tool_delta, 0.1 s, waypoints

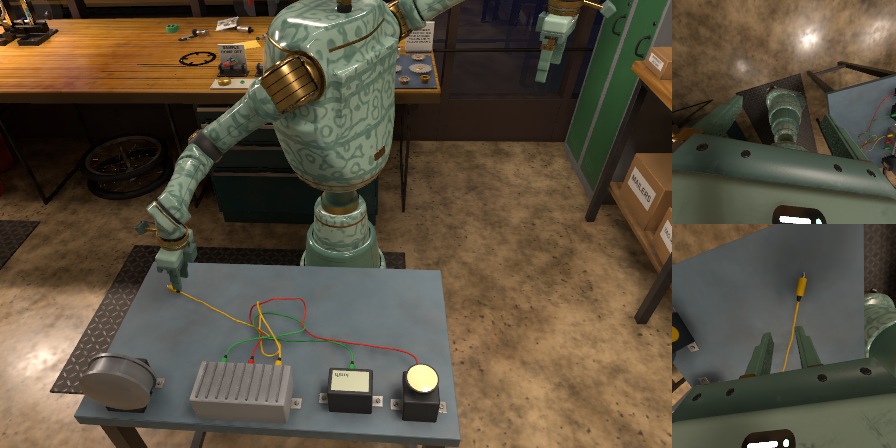R -412 845 800, -13 99 -2, 12 3 99, 32. L 474 459 1073, 0 100 0, -56 0 -83, 110. Base. Camera 937, -2 65 76, 100 4 0

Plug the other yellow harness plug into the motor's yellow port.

R517511507499500511500 L500500500500499500500 B500500500
